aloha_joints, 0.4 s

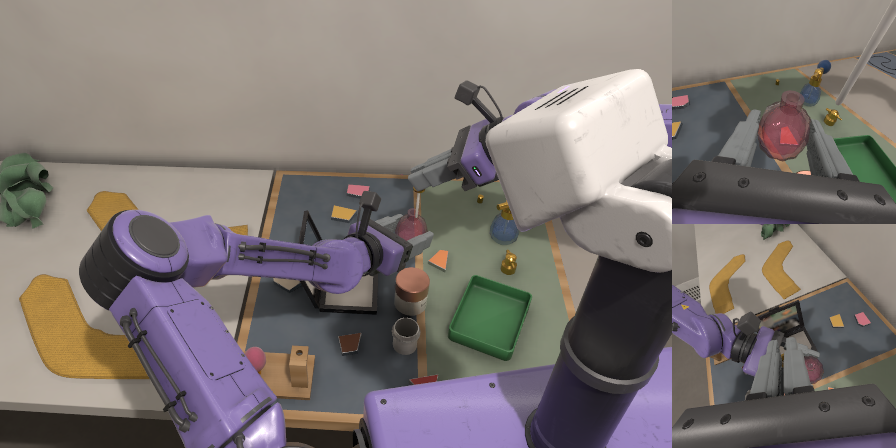R joints 139 37 53 108 132 32 -26, 530 -1 270, 35 70 -62, 89 -46 -1, 9. L joints 120 32 41 113 -44 25 142, 562 -4 121, 58 -74 -34, -79 -62 0, 55. Torso joints 665. Base. Camera -184 234 876, 72 -10 -69, -16 -99 -1
[2.095, 0.560, 0.718, 1.981, -0.768, 0.428, 2.486, 0.58, 2.425, 0.647, 0.933, 1.885, 2.304, 0.556, -0.454, 0.09, 0.665, 0.000, 0.000, 0.000]

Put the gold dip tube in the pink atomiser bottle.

[2.125, 0.648, 0.711, 2.094, -0.810, 0.417, 2.459, 0.48, 2.426, 0.646, 0.932, 1.885, 2.303, 0.556, -0.454, 0.00, 0.665, 0.000, 0.000, 0.000]
